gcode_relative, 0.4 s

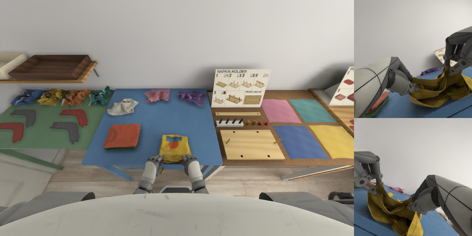R 332 -35 855, 68 34 -65, 69 1 73, 0, tips 17 42 136, 18 57 136, 7 49 68, -11 47 60. L 330 82 854, 69 -33 -65, -69 0 -73, 0, tips 17 -44 135, 17 -62 137, 7 -48 68, -11 -47 60. Base. Head 0 54. Camera 123 -1 1529, 59 0 -81, 0 -100 0

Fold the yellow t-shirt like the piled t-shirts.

T1 G91 G1 X24.0 Y0.0 Z31.9 A-0.1 B8.1 C0.1 S0.3
T2 G91 G1 X23.7 Y0.5 Z31.7 A0.1 B8.2 C-0.1 S0.3
T2 M100 (thumb) -0.9 -0.1 -0.1
